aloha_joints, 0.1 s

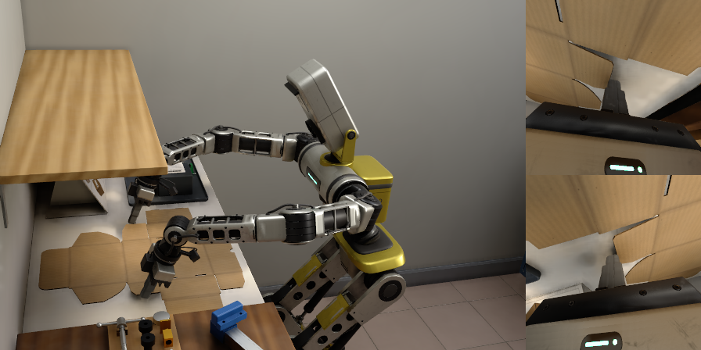R joints 92 22 -88 60 81 -72 42, 649 -128 827, 37 11 -92, 2 99 12, 0. L joints 106 33 -118 60 110 -58 24, 652 255 827, 37 -12 -92, 0 99 -13, 0. Torso joints 239. Base. Camera 784 1537 1779, -28 -86 -43, -96 28 7
[1.854, 0.573, -2.059, 1.040, 1.918, -1.012, 0.411, 0.00, 1.607, 0.379, -1.539, 1.053, 1.419, -1.259, 0.737, 0.00, 0.239, 0.000, 0.000, 0.000]

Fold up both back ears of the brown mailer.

[1.830, 0.616, -2.005, 1.000, 2.083, -1.001, 0.303, 0.00, 1.580, 0.439, -1.476, 1.071, 1.533, -1.183, 0.700, 0.00, 0.238, 0.000, 0.000, 0.000]
